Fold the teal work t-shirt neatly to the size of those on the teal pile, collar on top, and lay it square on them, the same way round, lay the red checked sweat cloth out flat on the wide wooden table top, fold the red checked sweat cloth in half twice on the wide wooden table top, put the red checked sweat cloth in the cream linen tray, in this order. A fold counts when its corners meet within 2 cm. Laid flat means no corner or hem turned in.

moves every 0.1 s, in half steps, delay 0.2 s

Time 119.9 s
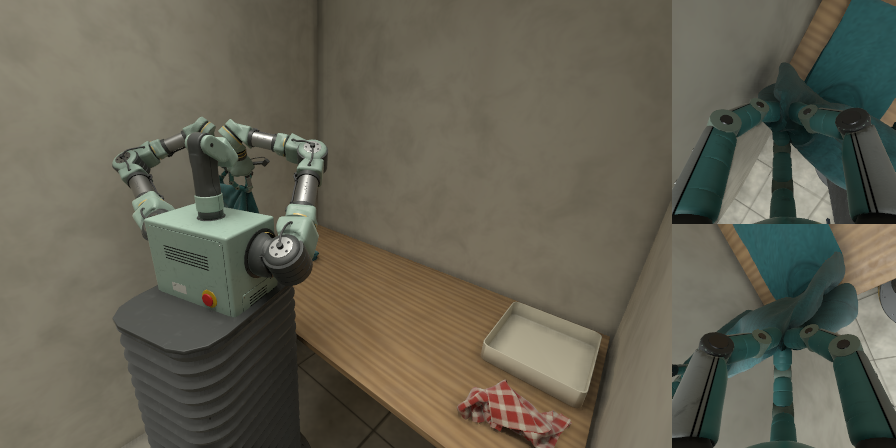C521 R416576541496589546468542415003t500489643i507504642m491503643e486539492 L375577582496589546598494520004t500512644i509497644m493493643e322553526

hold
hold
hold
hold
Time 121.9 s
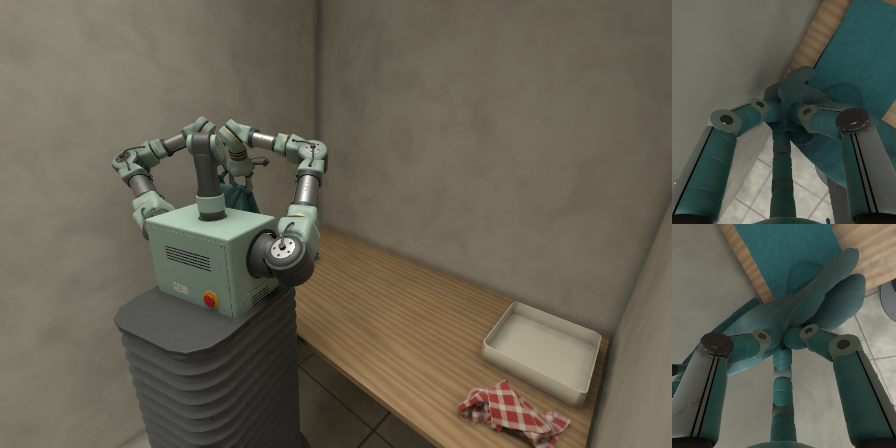C521 R417576541496589546468542415003t500489643i507504642m491503643e485539493 L375577582496589546598495520004t500512644i509497644m493493643e321554526

hold
hold
hold
hold
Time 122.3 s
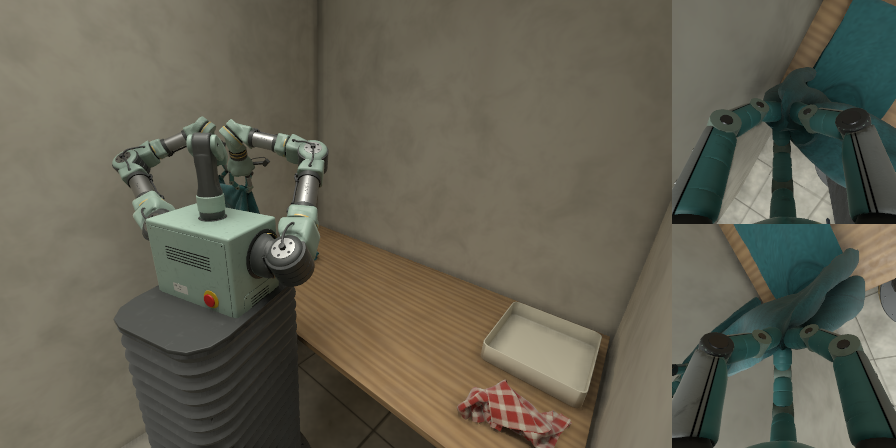C521 R417576541496589546468542415003t500489643i507504642m491503643e485539493 L375577582496589546598495520004t500512644i509497644m493493643e321554526

hold
hold
hold
hold
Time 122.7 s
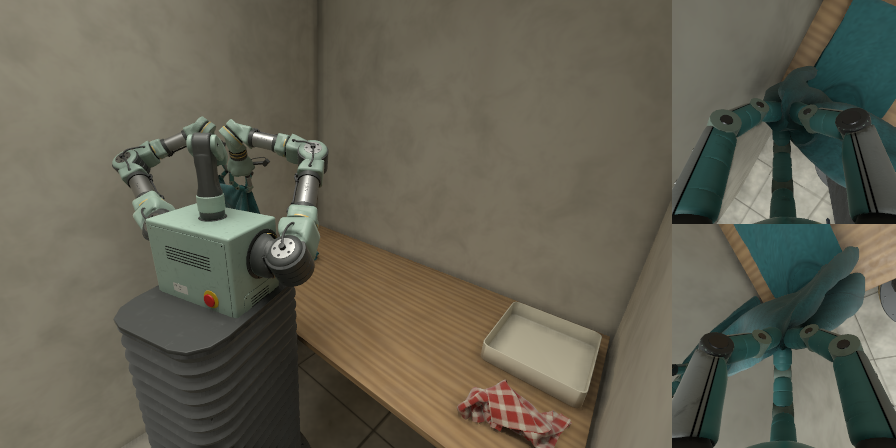C521 R417576541496589546468542415003t500489643i507504642m491503643e485539493 L375577582496589546598495520004t500512644i509497644m493493643e321554526

hold
hold
hold
hold
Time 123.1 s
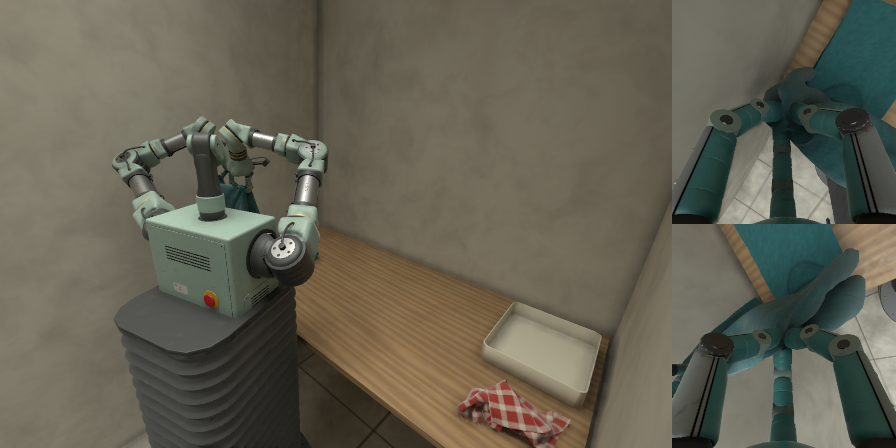C521 R417576541496589546468542415003t500489643i507504642m491503643e485539493 L375577582496589546598495520004t500512644i509497644m493493643e321554526

hold
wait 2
R499500494 L497500494
R493504489 L493504489
R486508482 L486508484
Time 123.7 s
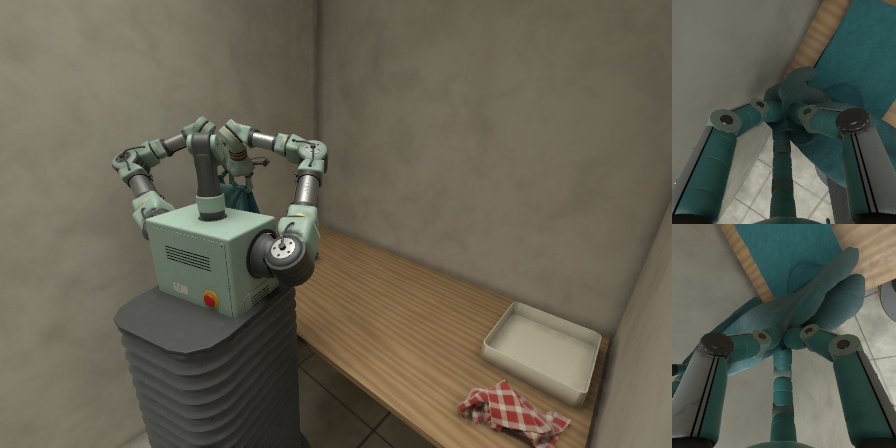C521 R417576541496589546468542415003t500489643i507504642m491503643e485539493 L375577582496589546598495520004t500512644i509497644m493493643e321554526

R480512478502500500500 L482512480502500500500
R475518473 L477518475
R473524471502500500500 L473524471
R469530470502500500500 L471530468502500500500
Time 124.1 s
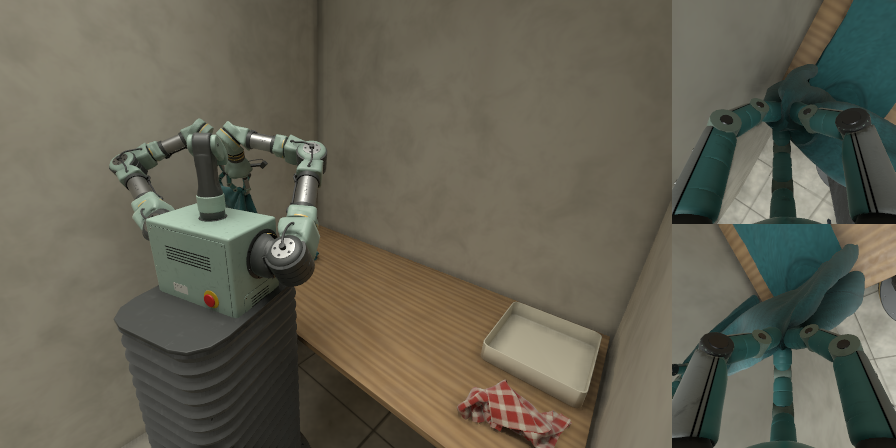C521 R414578539496589546468543415003t500489643i507504642m491503643e483540493 L373579580496588546598495520004t500512644i509497644m493493643e319556525

R469536470 L469536468
R471544470504502500500 L473544473502502500500
R477550473 L477548475502502500500
R484554480 L484554480
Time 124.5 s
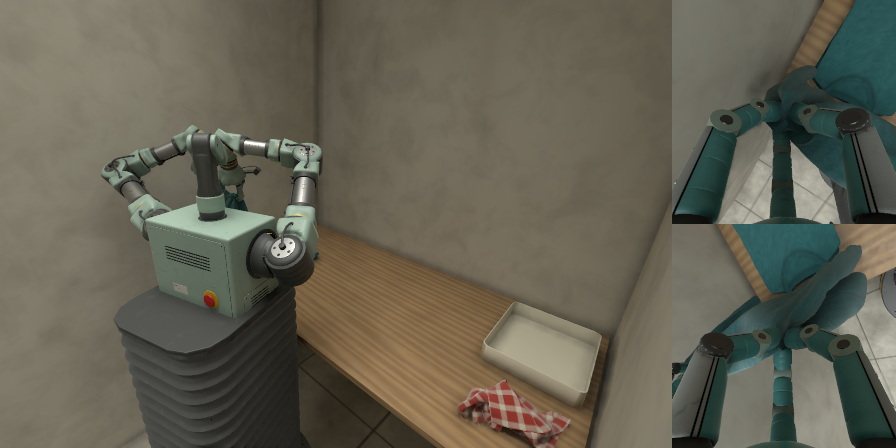C521 R409584534496588547468544416003t500489643i507504642m491503643e480542495 L368584575496588547598494520004t500512644i509497644m493493643e313561522

R491558487502500500500 L492556485504500500500
R499560494 L501558494
R506558501504500502500 L508556501
R515550508 L515550510502502502500
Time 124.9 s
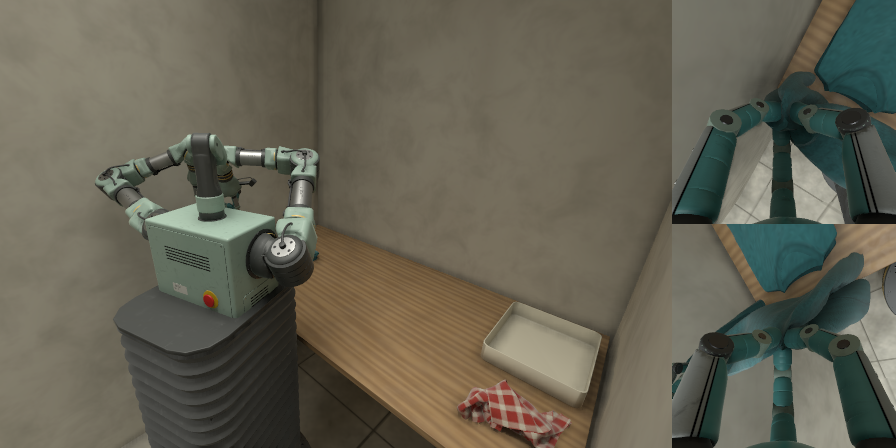C521 R406593532496587549467545417003t500489643i507504642m491503643e478546497 L365594573496587549598494519004t500512644i509497644m493493643e309568519

R522542517 L522542519
R531532526502502500500 L529532526504502500500
R537526530502502500500 L536524532
R542518537504502500500 L542516537
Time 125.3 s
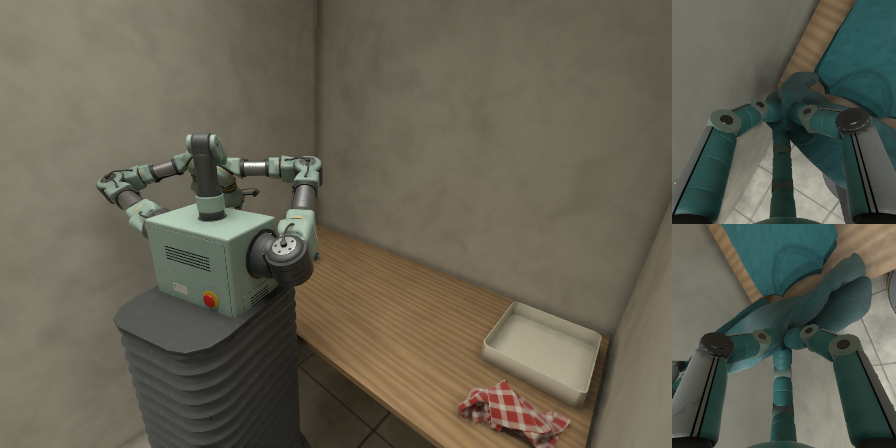C521 R408602534496587550467546418003t500489643i507504642m491503643e480552500 L367603575495587550598495518004t500512644i509497644m493493643e308572519

R545514542 L545512542504500500500
R547510544 L547508544
R549508546504500500500 L549508546504502500500
R549508546 L549508546
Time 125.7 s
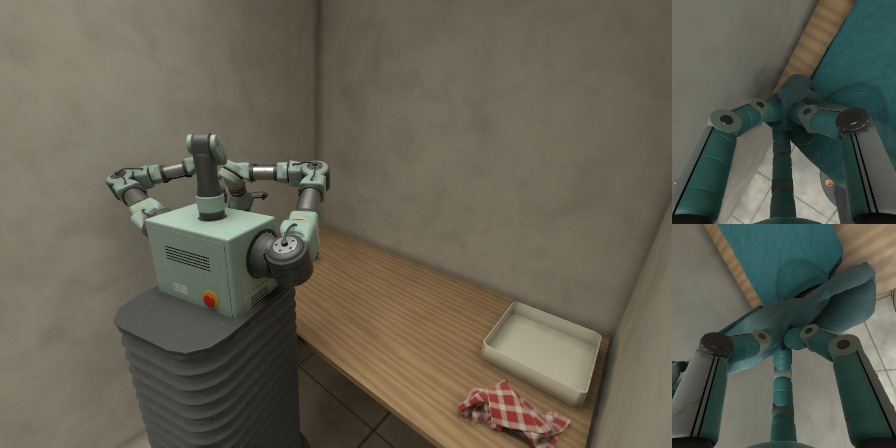C521 R415606541496586551466547419003t500489643i507504642m491503643e486556501 L374606582496586551598495518004t500512644i509497644m493493643e313571524

R549510546504500500500 L547510546504502500500
R547512546504502500500 L545512544
R545514544 L545514542504500500500e542492533
R544518539504502500500e530534503 L544516539504500500500
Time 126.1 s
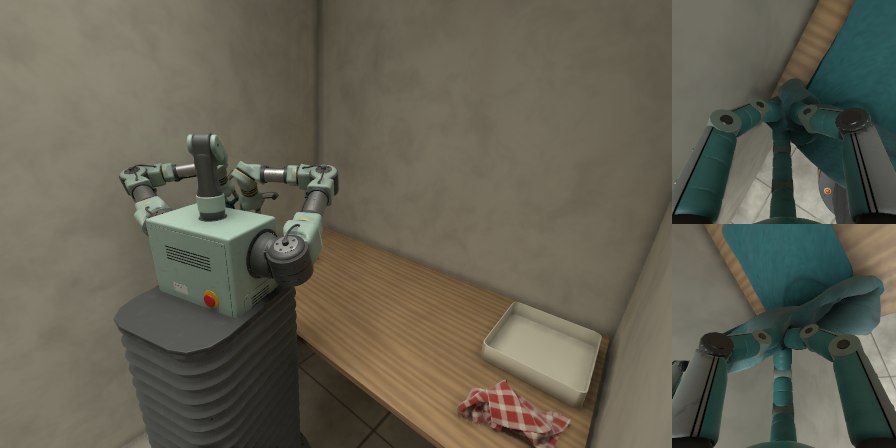C521 R423608549496585553465548419003t500489643i507504642m491503643e493559501 L382609590496585552598495517004t500512644i509497644m493493643e320569531

R542518537 L542518539
R542522537 L540520537504502500500
R540522537504500500500 L540522537
R538526535 L538522535504502500500
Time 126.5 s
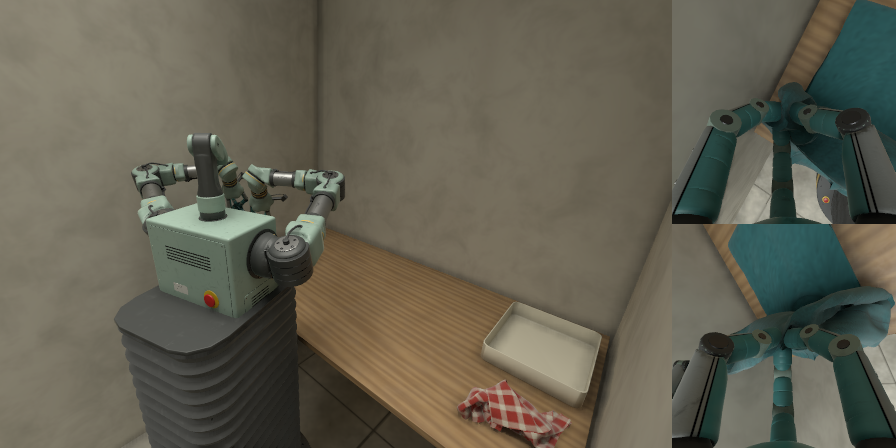C521 R431612556496584554465549421003t500489643i507504642m491503643e499563501 L390612597495584554598495517004t500512644i509497644m493493643e328567536

R538526533504502500500 L536524532
R535526532 L535524530504500500500
R531524528504502500500 L531522528
R527520523 L527520523504502500500
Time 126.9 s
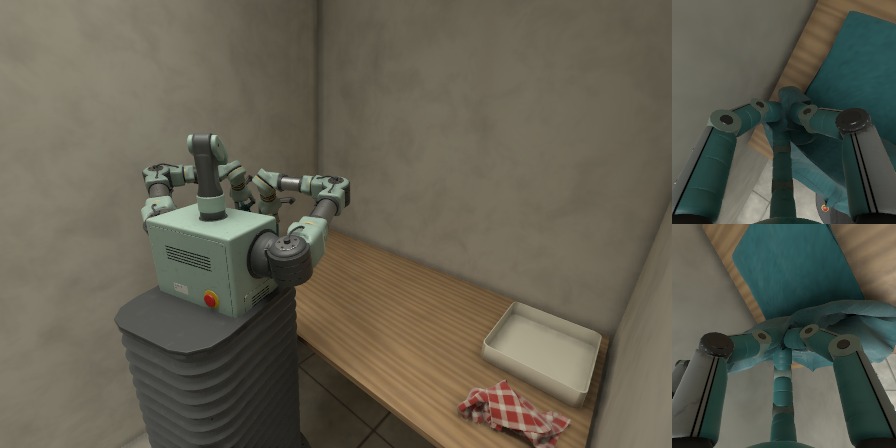C521 R437616563496583555464550421003t500489643i507504642m491503643e503568501 L396617604496584555599495516004t500512644i509497644m493493643e334569541

R524516519 L522516519
R518512514 L518512514
R513508510 L513508510502500498500
hold
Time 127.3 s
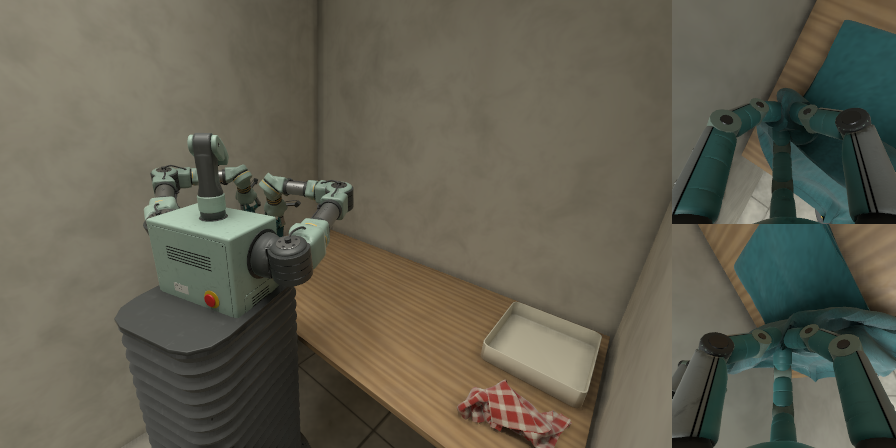C521 R442620567496583556464551422003t500489643i507504642m491503643e506572501 L401621608496583556599495515004t500512644i509497644m493493643e339571544

hold
hold
hold
hold
hold
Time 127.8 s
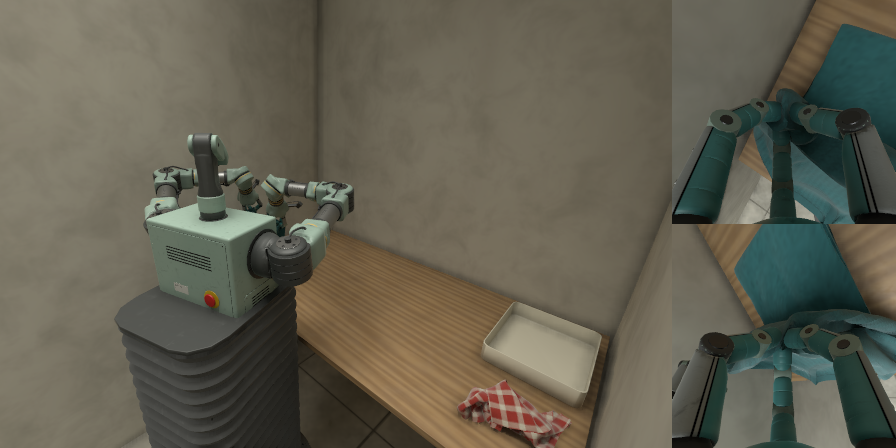C521 R443621568496583556464551422003t500489643i507504642m491503643e506573501 L402622609496582556599494515004t500512644i509497644m493493643e341572545

hold
R506500501 L506500501
R509504505 L509504505
R517512512502500500500 L517510512
R522516519 L522516519502500500500
R529522526 L529522526
R535526530502502500500 L533526530504502500500
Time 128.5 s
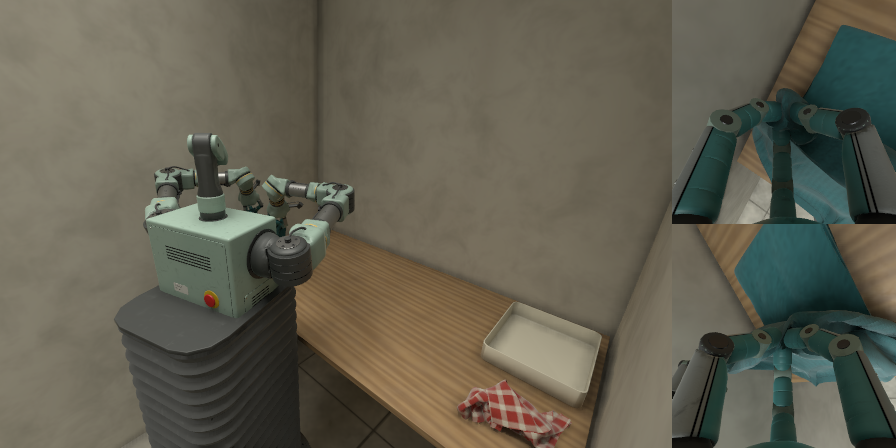C521 R444622569496582556464552422003t500489643i507504642m491503643e507574501 L403623611496582556599494515004t500512644i509497644m493493643e342572545

R536530532 L535528532
R536532532504502498500 L536530532
R535532532 L536530532
R536532532 L536532532504502498500
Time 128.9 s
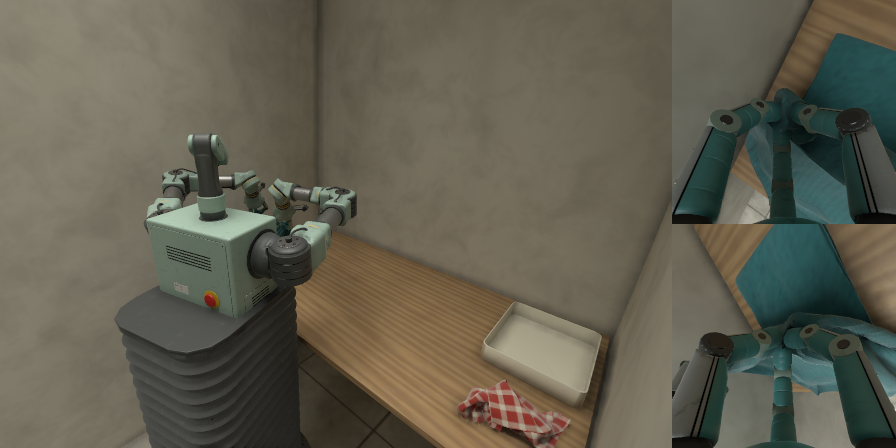C521 R449627575497582557463552423003t500489643i507504642m491503643e509579501 L408627616497582557599494514004t500512644i509497644m493493643e348575548

R536532532 L535532532
R537532530504500500500 L535532532
R535534530 L535532530
R535534530504502500500 L535534530504500500500
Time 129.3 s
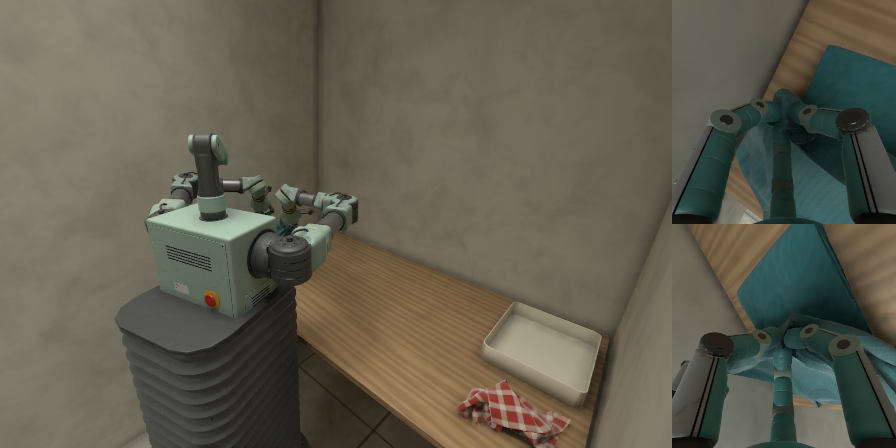C521 R455633581497581558463553424003t500489643i507504642m491503643e510584500 L414633622497581558599494514004t500512644i509497644m493493643e355578551

R533534530 L535534528
R533536530502502498500 L535534530504502498500
R533536530 L533536530
R533538530504500498500 L531538530
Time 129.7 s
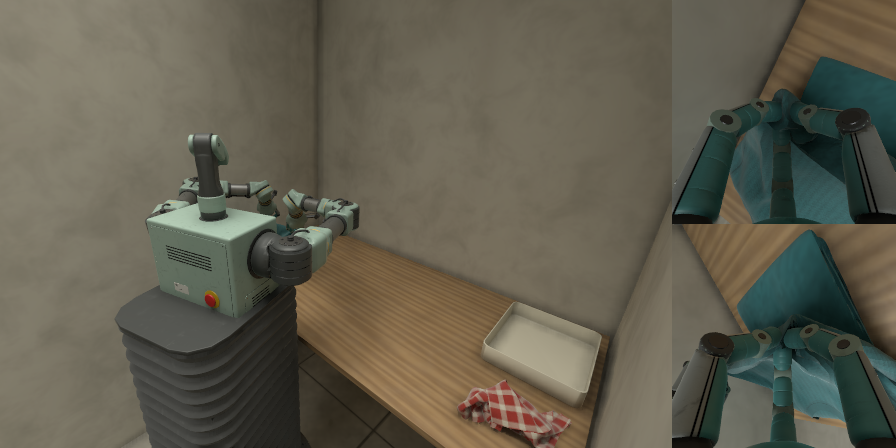C521 R461639586498580559463554425003t500489643i507504642m491503643e511589500 L420640627497580559599493513004t500512644i509497644m493493643e363583553

R533538528 L531538528504502500500
R533538528504502500500 L531538528
R531538528 L531536528
R531538528 L531538528504500498500
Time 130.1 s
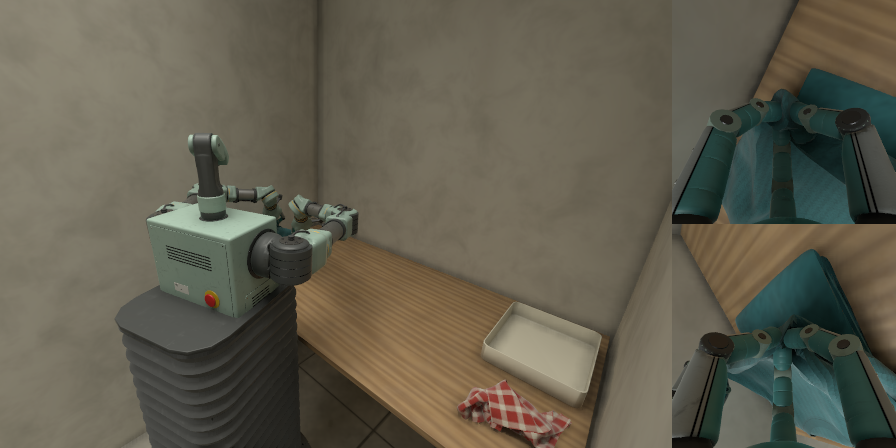C521 R466646592499580560463556426003t500489643i507504642m491503643e510594500 L425647633498580560599493513004t500512644i509497644m493493643e371588554

R531540528504500498500 L531538528
R531540526 L531540526
R525536523 L527534523502502500500
R524530519502502500500 L524530519
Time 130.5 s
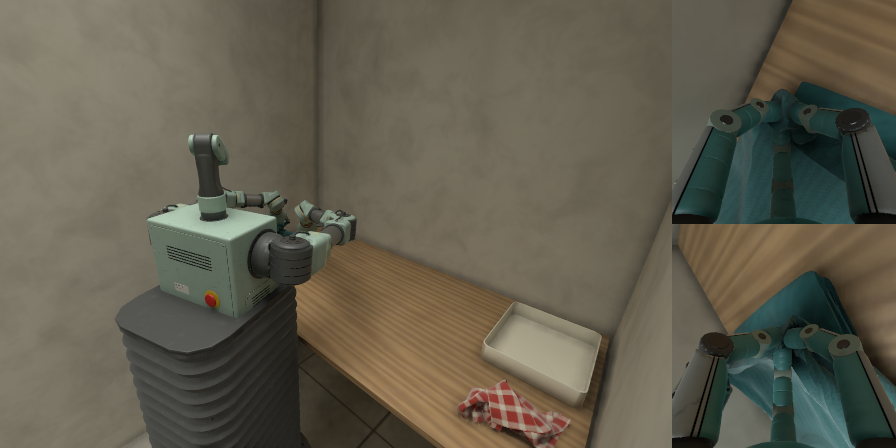C521 R472653597499579561462556426003t500489643i507504642m491503643e508600500 L431653638499579561599492512004t500512644i509497644m493493643e380594554

R518522514502502500500 L517522512
R515516508 L513516508504500498500
R508508503
hold
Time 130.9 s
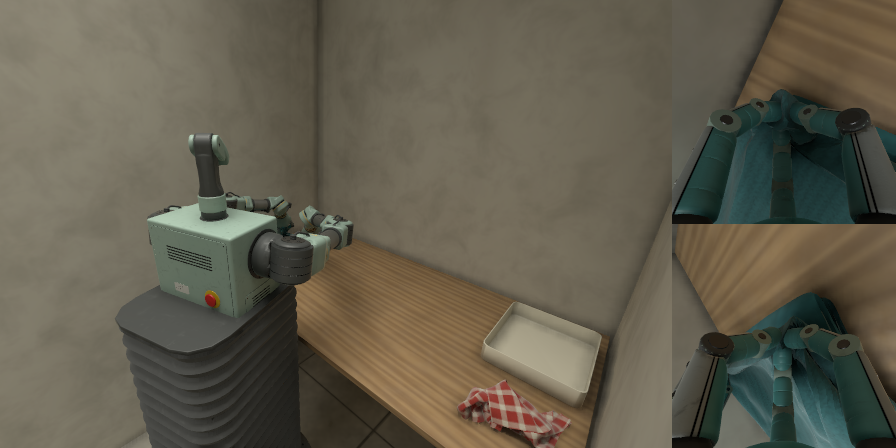C521 R476659601500579562462557427003t500489643i507504642m491503643e506604501 L435660643499579562599492511004t500512644i509497644m493493643e390599553

hold
hold
L501496494500500500500
hold
R500498496 L501498494
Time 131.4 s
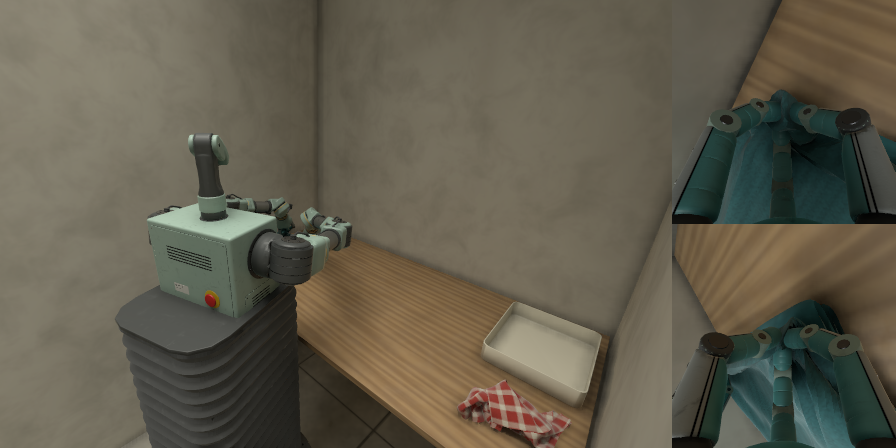C521 R477661602500578562462558428003t500489643i507504642m491503643e505605501 L436661644499578563599492511004t500512644i509497644m493493643e392600552

R498502496 L499502494
R499506494 L499506494
R497510492 L497508492
L497506492
R499504494
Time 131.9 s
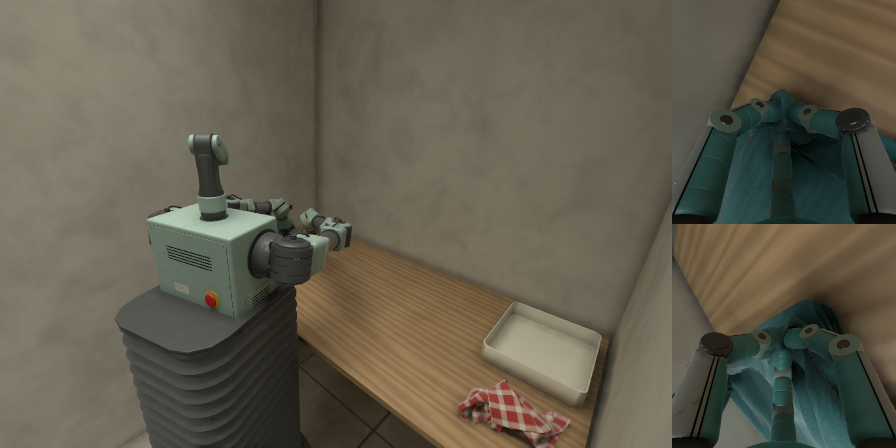C521 R477662602500578562462558428003t500489643i507504642m491503643e505606501 L436662643500578563599492511004t500512644i509497644m493493643e392601552

Rt500519488i477487481m525487481 Lt500481488i474513479m522516481
R500498496t500518489i478487483m524488483 Lt500482490i475512481m521515483
Rt500514492i483490488m519491488 Lt500484491i478511483m519513485
Rt500510495i487493492m514493492 Lt500491497i488505493m509508494
